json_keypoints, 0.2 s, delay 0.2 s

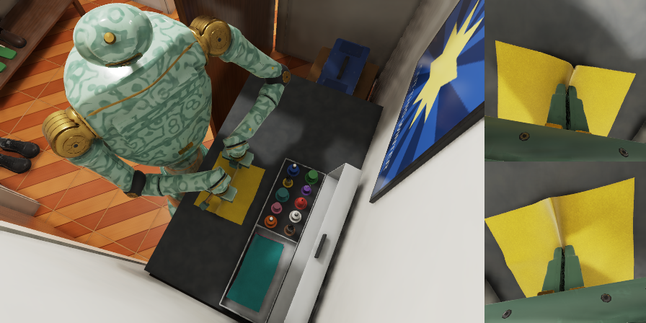R 311 8 42, 0 0 -100, -91 -41 0, 2. L 250 138 41, -1 0 -100, 91 42 -1, 2. Base. Camera 657 -117 1299, -30 20 -93, 65 76 -5
{"right": {"points": [310.6, 7.9, 162.3, 321.2, 12.8, 42.4, 301.0, 3.7, 42.3]}, "left": {"points": [250.7, 138.6, 161.1, 260.0, 142.8, 41.1, 239.8, 133.5, 41.2]}, "base": [0.0, 0.0, 0.000]}

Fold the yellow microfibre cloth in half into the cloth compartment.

{"right": {"points": [326.3, -8.7, 230.3, 348.6, 1.3, 112.2, 327.7, -8.2, 109.7]}, "left": {"points": [266.7, 121.5, 230.3, 288.1, 131.6, 112.1, 267.2, 122.1, 109.8]}}
